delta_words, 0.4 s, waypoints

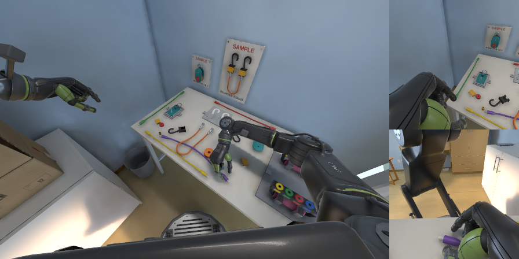R 141 574 222, 33 76 -56, -81 -7 -58, 17, tips 15 25 124, 15 69 125, 6 44 74, -10 40 66, -21 39 60. L -337 279 346, 50 86 10, 18 1 -98, 21, tips 15 -21 124, 15 -72 125, 6 -43 74, -10 -40 66, -21 -39 60. Base. Head -5 50. Camera 1387, 0 77 64, 100 0 0

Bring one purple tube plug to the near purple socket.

R left 5 down 22 near 2 tipaway 0 close 17t501517495i503482495m500500499r500500499l501500499 L down 1 near 1t500500500i499499500m500500500r500500500l500500500 B500500500
